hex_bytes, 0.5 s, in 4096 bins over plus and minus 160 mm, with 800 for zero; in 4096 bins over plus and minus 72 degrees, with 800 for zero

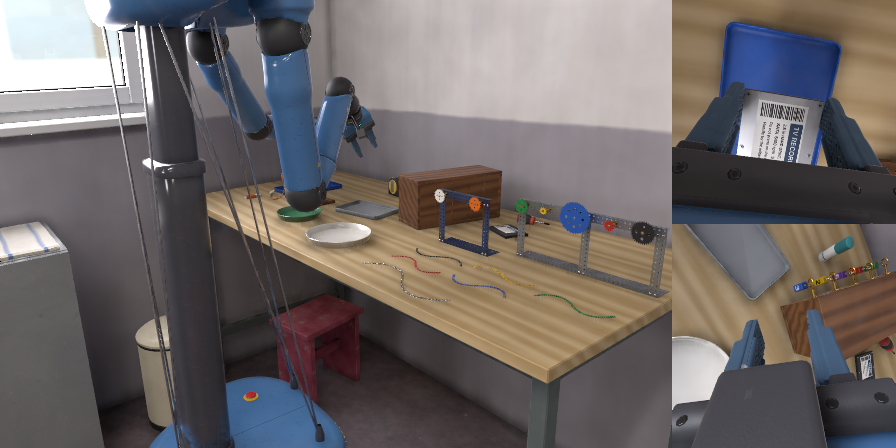R 79 254 1629, 32 77 55, 84 -50 21, 42. L -96 392 2184, 31 93 19, 55 -1 -84, 69. Base. Camera 1301, -1 29 96, 100 3 0

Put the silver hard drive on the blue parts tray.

8008008008008008008E67C78089C28008027FB6A3800800800
